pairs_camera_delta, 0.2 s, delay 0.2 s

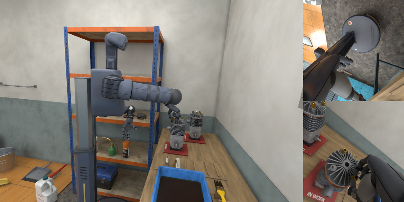R 179 149 1154, -5 98 18, 97 9 -22, 4, tips 17 33 106, 18 59 108, 7 44 64, -10 42 57, -22 41 52. L -157 267 1183, 40 56 -72, 64 -74 -22, 96, tips 15 12 123, 21 -106 124, 4 -106 125, -13 -107 122, -28 -104 102. Base. Camera 602, 5 -98 -18

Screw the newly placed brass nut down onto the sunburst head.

R: position x=+0 y=+1 z=-1 rotation rx=+2.0 ry=-46.5 rz=-8.5 grip=+6 thumb thumb_x=+0 thumb_y=-3 thumb_z=+0 index index_x=+0 index_y=+5 index_z=+0 middle middle_x=+0 middle_y=+0 middle_z=+2 ring ring_x=+0 ring_y=+0 ring_z=+2 little little_x=+1 little_y=-1 little_z=+0 | L: position x=+0 y=+0 z=-1 rotation rx=+0.1 ry=+0.0 rz=+0.0 | base forward=+0 left=+0 turn_left=+0.0
